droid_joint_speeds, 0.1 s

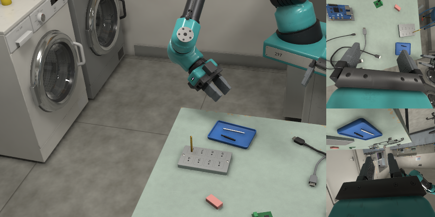R joints -4 49 77 46 58 70, 705 -70 104, 4 84 -54, -100 5 0, 36. L joints 1 22 118 -119 10 -64, 679 238 216, 69 -9 -72, 7 -98 19, 94. Camera 1686 602 947, -58 -55 -60, -64 76 -8

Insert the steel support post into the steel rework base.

[-0.19, 0.44, -0.68, -0.51, 0.54, 0.08, 0.61, 0.00, 0.01, -0.01, 0.00, 0.00, 0.00, 0.00]
